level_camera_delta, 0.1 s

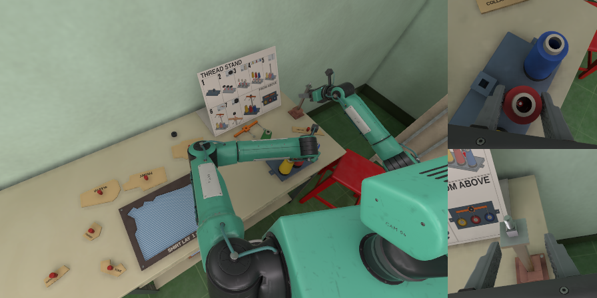R 460 760 860, -41 65 64, 85 0 53, 55. L 396 809 526, 32 85 43, 79 1 -61, 43. Base. Camera 913, 4 83 55, 100 -5 0

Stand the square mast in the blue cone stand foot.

R498504504500500500500 L500506500500500500492 B500500500
